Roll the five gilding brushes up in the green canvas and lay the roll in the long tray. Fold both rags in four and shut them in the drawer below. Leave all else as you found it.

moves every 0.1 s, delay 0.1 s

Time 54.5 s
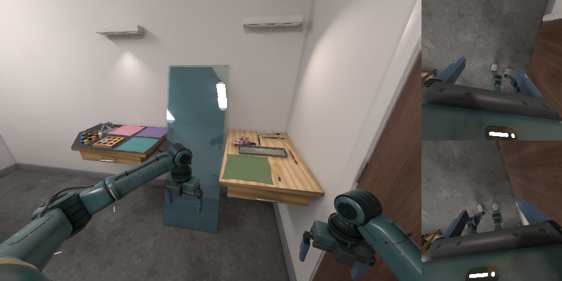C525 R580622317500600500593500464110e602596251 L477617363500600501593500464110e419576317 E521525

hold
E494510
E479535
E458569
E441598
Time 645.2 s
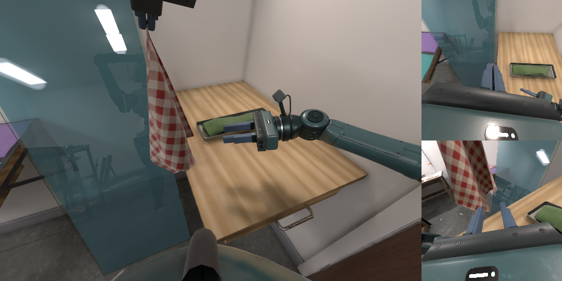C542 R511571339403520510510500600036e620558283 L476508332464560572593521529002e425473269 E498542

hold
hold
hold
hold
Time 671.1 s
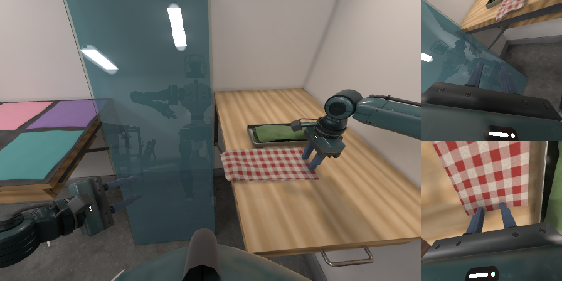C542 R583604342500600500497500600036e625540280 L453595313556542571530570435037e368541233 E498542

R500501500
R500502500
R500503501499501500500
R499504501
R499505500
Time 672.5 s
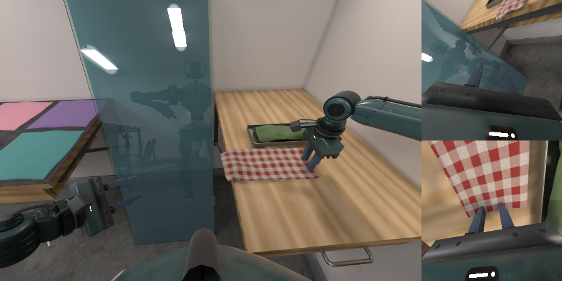C542 R583605342500600500497500600027e625540281 L453595313556542571530570435037e368541233 E498542

hold
hold
R500505499499500500494
hold
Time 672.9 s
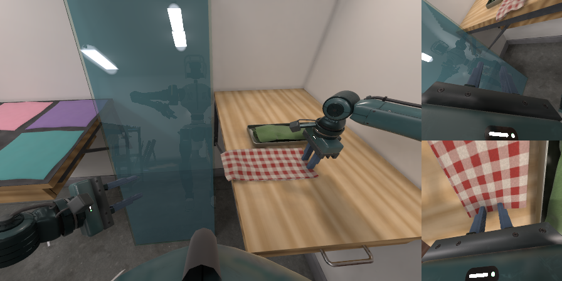C542 R583605342500600500497500600022e625540281 L453595313556542571530570435037e368541233 E498542

R501504499
hold
R500504499500500500496
hold
hold
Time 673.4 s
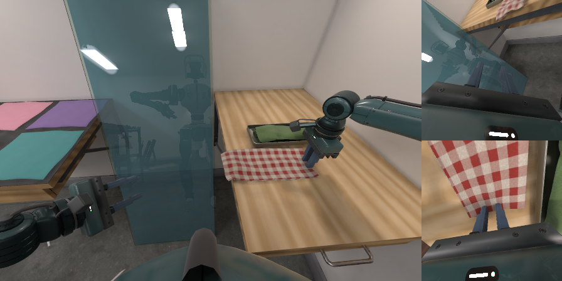C542 R583605342500600501498499600018e625540281 L453595313556542571530570435037e368541233 E498542

hold
R501505499499500500494
hold
R501504499
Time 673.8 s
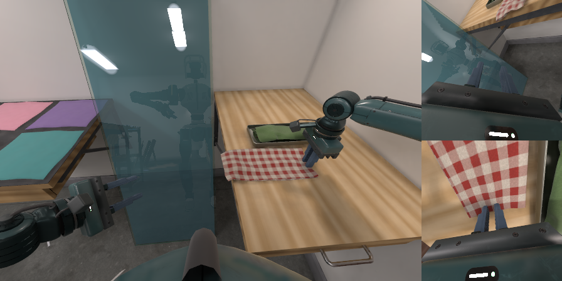C542 R583605342500600500498500600013e625540281 L453594313556542571530570435037e368541233 E498542

hold
R500504499499500500497
R500504499499500500497
hold
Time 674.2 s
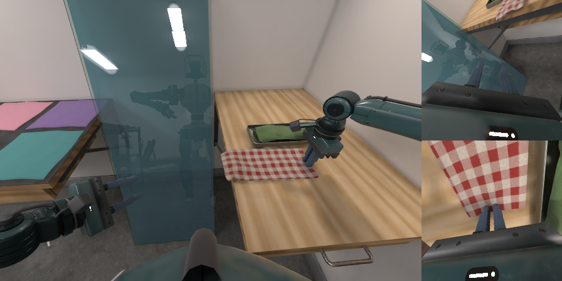C542 R583605342500600500498500600009e625540281 L453594313556542571530570435037e368541233 E498542

hold
R501505499500499500497
hold
R501504498499500500504
hold
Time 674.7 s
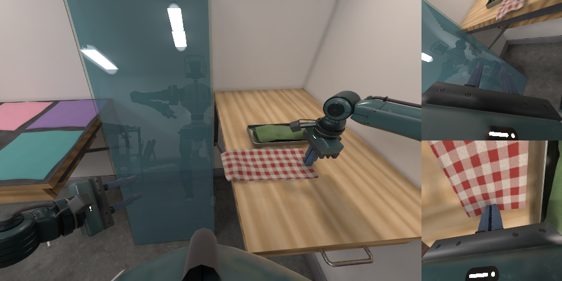C542 R583605342499600500497499600003e625540280 L453594313556542571530570435037e368541233 E498542

R500504499499500499497
hold
hold
R501505499
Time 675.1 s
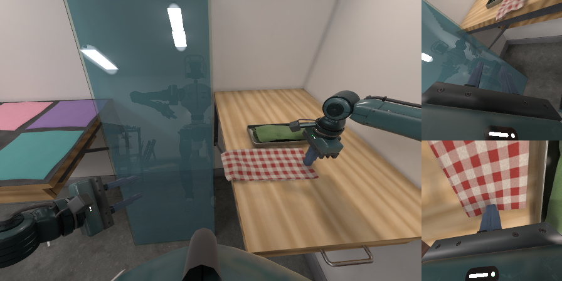C542 R583605342500600500497500600000e625540281 L453594313556542571530570435037e368541233 E498542

hold
R501504499
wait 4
R500502499
R500499498
R500494498500500500500
R499490499
R499487500
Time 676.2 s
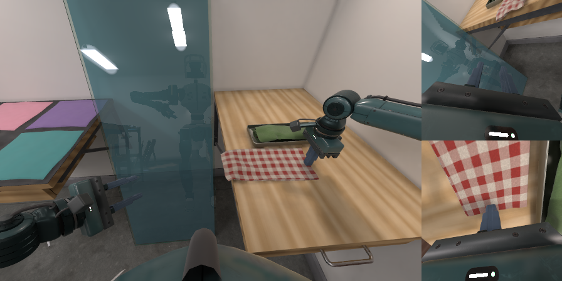C542 R583604342500600500497500600000e625540280 L453594313556542571530570435037e367541233 E498542

R499488499
R499490499
R499493500
hold
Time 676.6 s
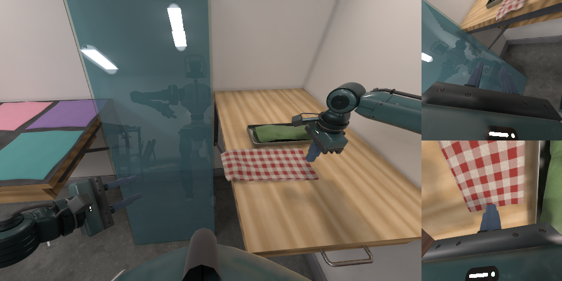C542 R583599341500600500497500600000e625538280 L453594313556542571530570435037e368541233 E498542

R500499500
hold
hold
R500500500500503500506
R500500500500507500509
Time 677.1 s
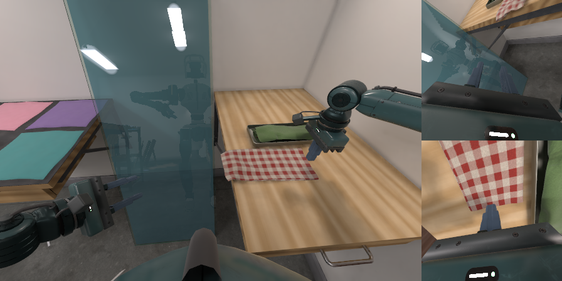C542 R583599341500600500497500600000e625538280 L453594313556542571530570435037e368541233 E498542

R499501501500513500500
R499501501500516501505
R499501501500518501500
R499501500499518501505
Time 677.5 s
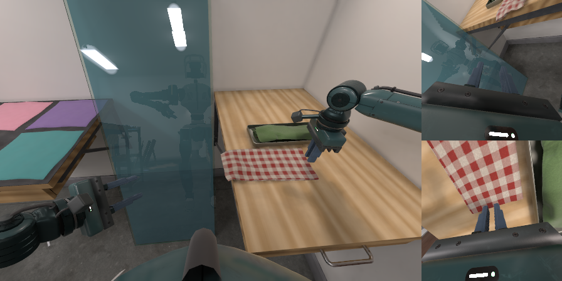C542 R582599342500600500513500599013e625539280 L453594313556542571530570435037e368541233 E498542

R499501500499518500500
R499501501499518500505
R499500501500518500500
R499500501500517501506e501498500
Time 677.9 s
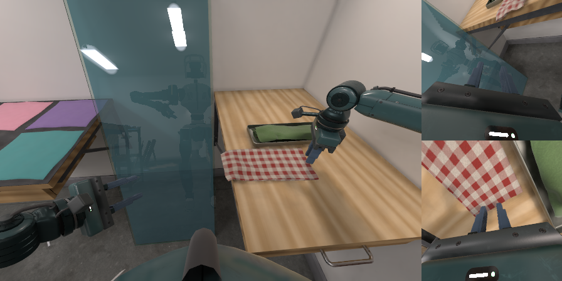C542 R582599342499600499539502592023e625539281 L453594313556542571530570435037e368541233 E498542

R499501501500517501500
R499501501500518501505
R499501500499518500500
R499500500499518500505
